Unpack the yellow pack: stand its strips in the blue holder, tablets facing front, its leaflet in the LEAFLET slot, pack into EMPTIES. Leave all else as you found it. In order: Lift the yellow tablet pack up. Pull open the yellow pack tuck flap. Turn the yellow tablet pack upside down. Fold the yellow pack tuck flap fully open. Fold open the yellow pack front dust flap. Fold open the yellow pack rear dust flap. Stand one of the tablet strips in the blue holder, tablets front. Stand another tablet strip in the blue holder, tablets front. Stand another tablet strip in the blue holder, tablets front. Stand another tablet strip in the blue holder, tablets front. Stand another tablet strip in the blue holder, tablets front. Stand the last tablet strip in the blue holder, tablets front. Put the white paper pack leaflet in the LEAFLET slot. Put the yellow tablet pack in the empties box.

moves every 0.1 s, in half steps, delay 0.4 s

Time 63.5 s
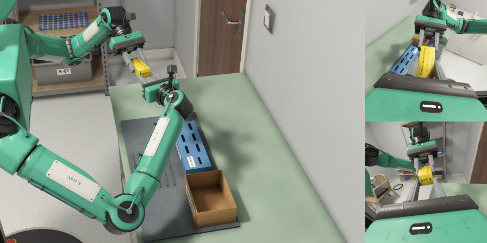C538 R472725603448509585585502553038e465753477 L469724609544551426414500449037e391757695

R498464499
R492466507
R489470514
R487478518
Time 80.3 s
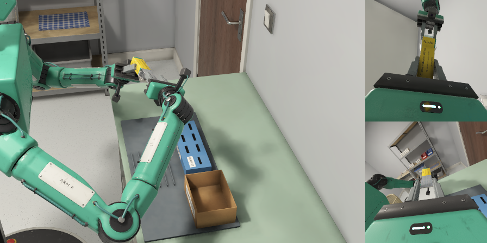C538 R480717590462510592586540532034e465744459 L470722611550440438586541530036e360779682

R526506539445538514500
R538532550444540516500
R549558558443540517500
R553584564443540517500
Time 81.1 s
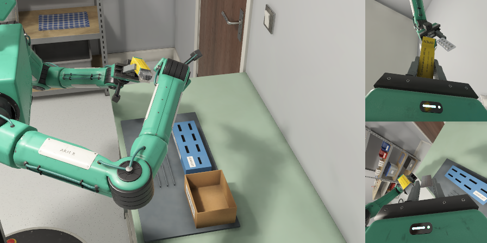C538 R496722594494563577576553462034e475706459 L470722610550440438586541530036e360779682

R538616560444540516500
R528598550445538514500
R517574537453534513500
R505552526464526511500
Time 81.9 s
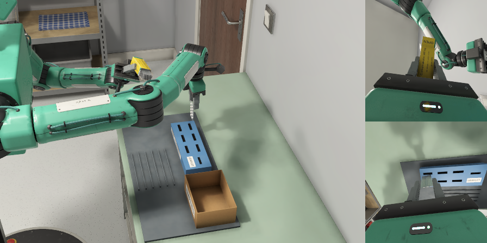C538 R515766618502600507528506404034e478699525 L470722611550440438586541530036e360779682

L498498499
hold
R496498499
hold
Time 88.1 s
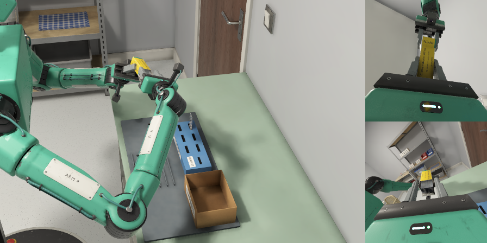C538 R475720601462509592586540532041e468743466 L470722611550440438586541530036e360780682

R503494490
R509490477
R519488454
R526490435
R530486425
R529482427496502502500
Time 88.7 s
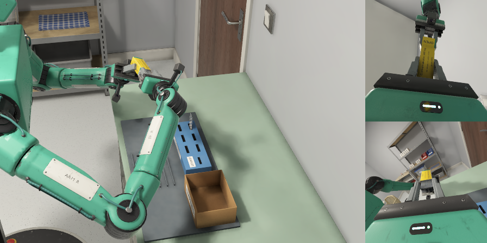C538 R475719600462509592586541532034e468743466 L470722611550440438586541530036e360780682

R525478446482512504500
R520476470470522507500
R519482494457530511500
R524494511447534515500
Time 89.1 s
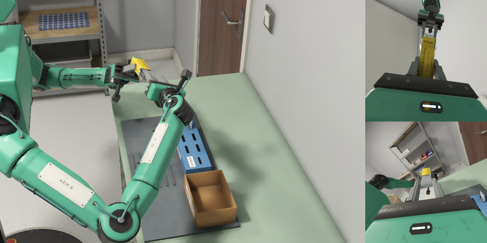C538 R481717586462509592586541531034e465742457 L470722611550440438586541530036e360780682

R538514523444538516500
R550540530444540516500
R558570533444540516500
R561592535443540517500
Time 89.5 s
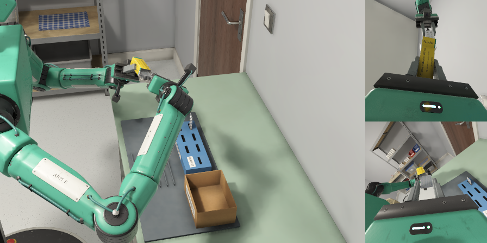C538 R487714581477531592586551504034e466727448 L470722610550440438586541530036e360780682

R562610538443542517500e537446605
R562620541442542514500e534456622
R558624543442540514500
R552622541443540517500
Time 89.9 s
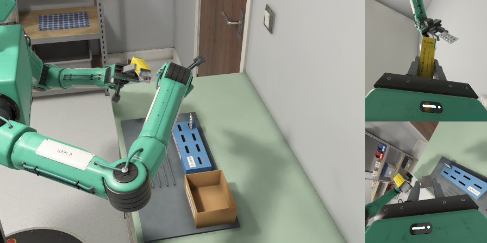C538 R497722587494562579576553464034e473704455 L470722611550440438586541530036e360780682

R540608540443540517500
R528592536445538514500
R514566528456530512500
R504544518468522509500
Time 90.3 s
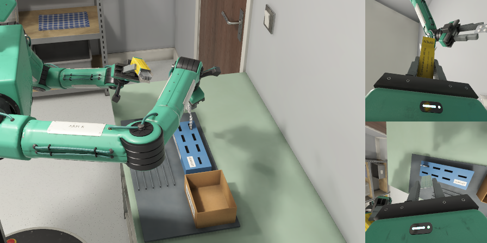C538 R512750596505591541550533420034e480695480 L470722611550440438586541530036e360780682

R497524508484512505500
R496508502494504501500
hold
hold
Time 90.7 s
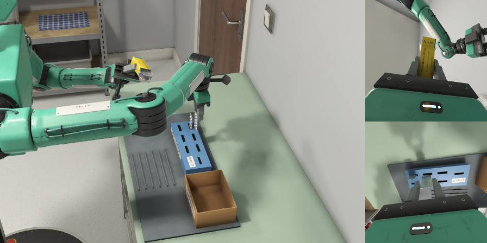C538 R519766602502600508528507404034e481697512 L470722611550440438586541530036e360780682

hold
hold
hold
R496504495
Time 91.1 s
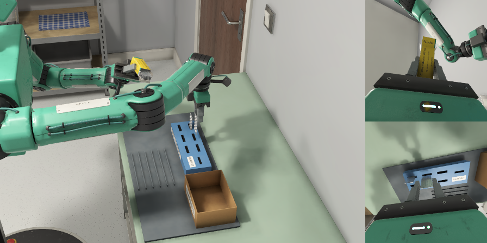C538 R519769603500600500522500402034e479698520 L470722611550440438586541530036e360780682

R494512491
R496522492
R498530496
R498536499
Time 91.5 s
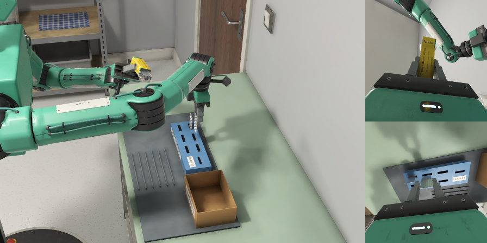C538 R518770604500600500522500402034e479698520 L470722611550440438586541530036e360780682

R498534499
R498524496
R498516496
hold
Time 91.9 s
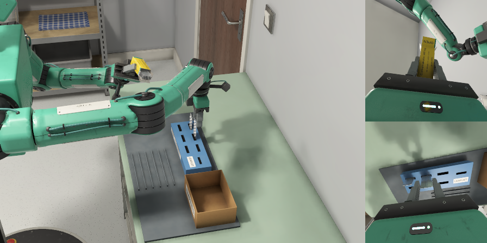C538 R518775603500600500522500403034e479701519 L470722611550440438586541530036e360780682

hold
hold
hold
hold
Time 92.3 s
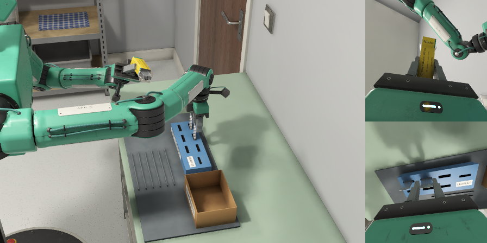C538 R518781603500600500522500403034e479704520 L470722611550440438586541530036e360780682

R497498498500500500510
hold
hold
hold
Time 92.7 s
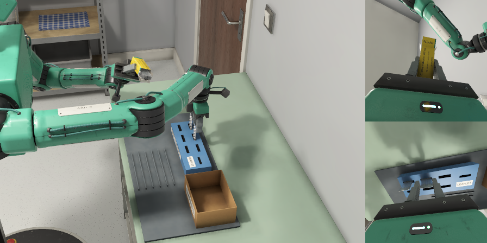C538 R518781603500600500522500403034e479704520 L470722611550440438586541530036e360780682

R500496497
R500484497
R495466496503498500500
R488444493512492497500
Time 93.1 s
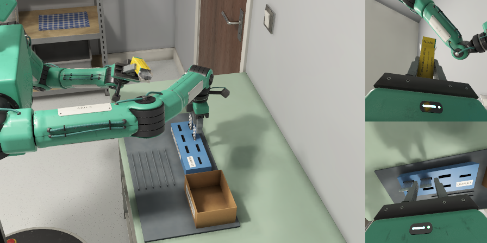C538 R518781603500600500522500403044e479704520 L470722611550440438586541530036e360780682

R478428486525484493500
R467420478540472490500
R453420473551464485500
R438410467556462484500
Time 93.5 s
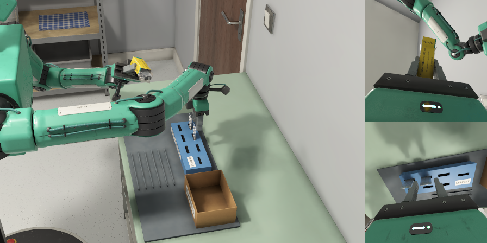C538 R518776603500600502524501403044e479702519 L470722611550440438586541530036e360780682

R428398462558460486500
R427394461558460486500e474518354
R425394460557460483500
R426396463557460483500
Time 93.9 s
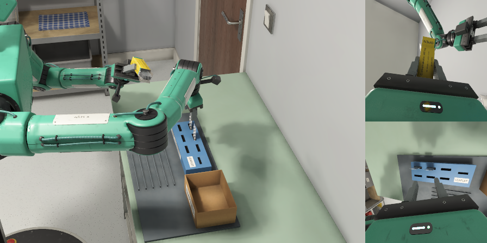C538 R510760598506594532545527415044e482697495 L470722611550440438586541530036e360779682

R430402463558458486500
R441416469558458486500
R453434476558460486500
R466458492558460486500
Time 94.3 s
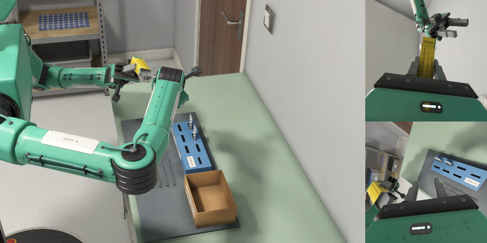C538 R494737591500572569570549448044e477699464 L470722611550440438586541530036e360779682

R476476509558460486500
R477494535549466487500
R474504555540474490500
R471506566525484493500
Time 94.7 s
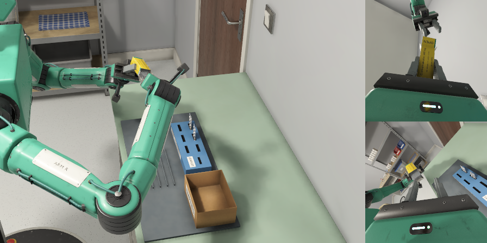C538 R482721585482539590585553494044e469715448 L470722610550440438586541530036e360779682

R472504559511492498500
R481502536
R491500516
hold
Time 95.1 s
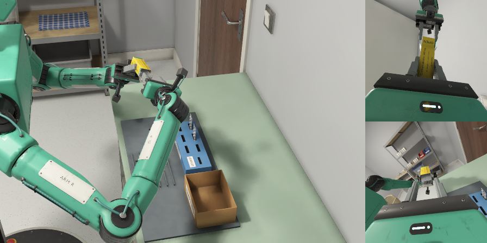C538 R477720593463511592586541530044e466738457 L470722611550440438586541530036e360779682

hold
hold
hold
hold
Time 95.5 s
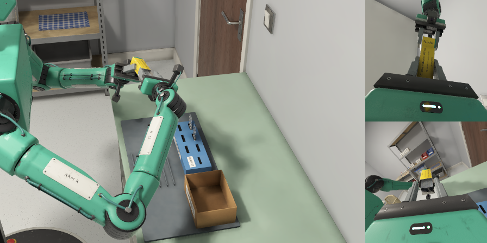C538 R474720600461509592586540532044e468742465 L470722611550440438586541530036e360779682

hold
hold
hold
hold
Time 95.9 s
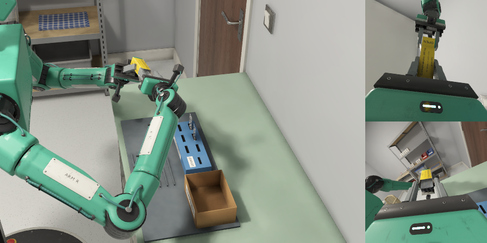C538 R474720600461509592586540532044e468742465 L470722611550440438586541530036e360779682

R498500496
R498500496501500498488
R498500496
R498498496500500500500
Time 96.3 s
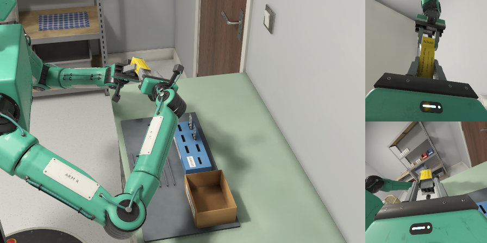C538 R474720600461509592586540532044e468742465 L470722611550440438586541530036e360779682

hold
hold
R503494490
R511490476
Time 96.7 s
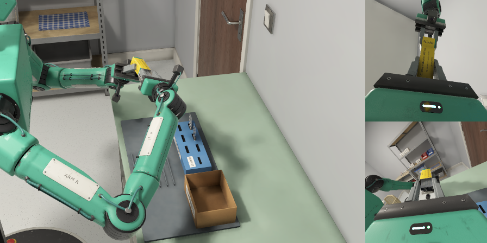C538 R475721600461509592586540532034e468743465 L470722611550440438586541530036e360779682

R520488453
R526490435
R527488426500502500500
R529482430494504501500e486474448
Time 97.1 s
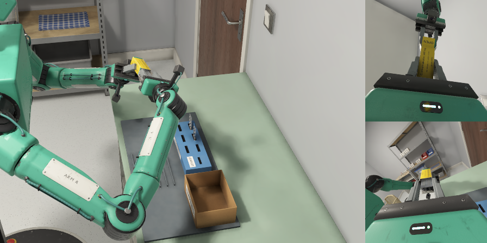C538 R475720599461509592586540532034e468742464 L470722611550440438586541530036e360779682

R526476445481512506500
R521474465468522509500
R522482484456530512500
R530494497447536515500
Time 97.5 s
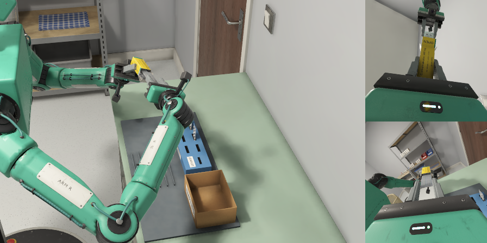C538 R480718587462509592586540532034e464742456 L470722611550440438586541530036e360779682

R543516502444538516500
R555542503444540516500
R565570506444540516500
R570592509444540516500
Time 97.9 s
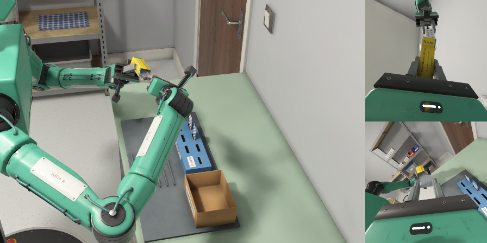C538 R487714579477532592586552503034e465725445 L470722610550440438586541530036e360779682

R569608514443540517500
R568616515443540517500
R563620519441540516500
R556620522442540514500
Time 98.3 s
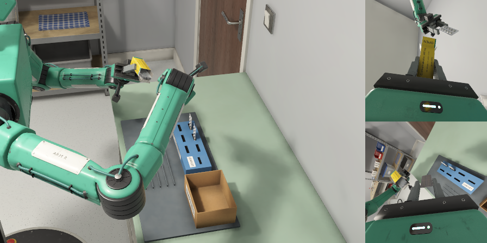C538 R500726579497566575574552457034e470703449 L470722611550440438586541530036e360779682

R545604526444540516500
R533588527447538515500
R515562523456530512500
R503542517468520509500
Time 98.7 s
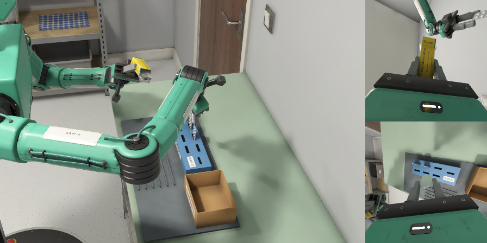C538 R515750583504591540550533420034e478696470 L470722611550440438586541530036e360779682

R497522508484510505500
R496508502494504501500
hold
hold
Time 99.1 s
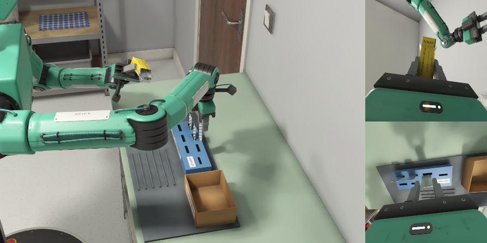C538 R522767588501600505525504403034e482696499 L470722611550440438586541530036e360779682

hold
hold
hold
R496504495
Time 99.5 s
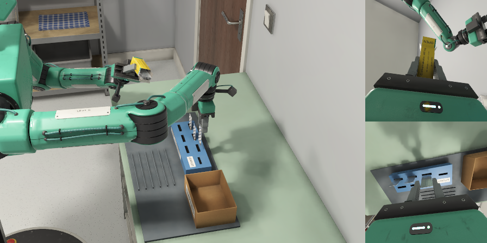C538 R522769588500600500522500402034e481697505 L470722611550440438586541530036e360779682

R495512494
R495522494
R498530496
R497536498
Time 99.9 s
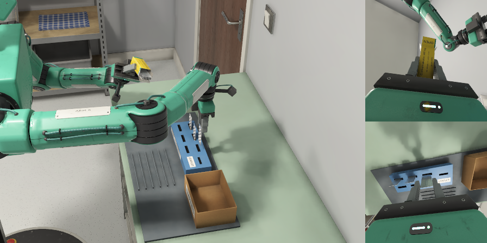C538 R522769589500600500522500403034e481697506 L470722611550440438586541530036e360779682

R497536498
R498526499
R500514497
R497506498
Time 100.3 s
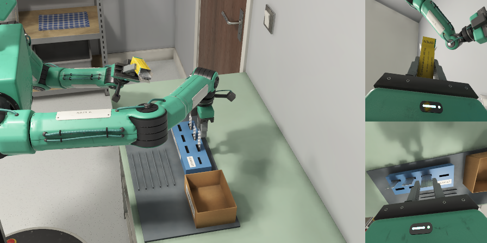C538 R521774588500600500522500403034e482700505 L470722611550440438586541530036e360779682

hold
hold
R500496497
hold
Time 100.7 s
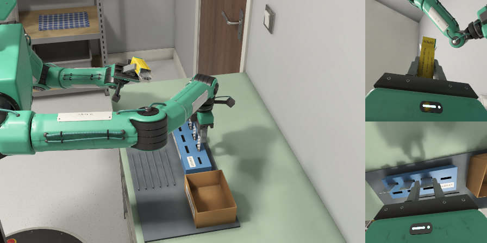C538 R521780588500600500522500403034e482703506 L470722611550440438586541530036e360779682

hold
hold
hold
hold
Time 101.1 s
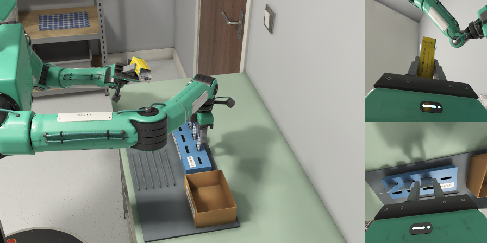C538 R521780588500600500522500403034e482703506 L470722611550440438586541530036e360779682

R500498497500500500510
hold
hold
hold
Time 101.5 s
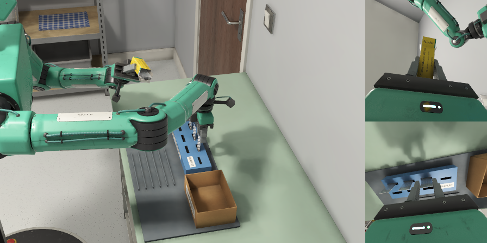C538 R521780588500600500522500403034e482703506 L470722611550440438586541530036e360779682

R497490498
R497476498501500498500
R491456498508496496500
R482436497519488494500
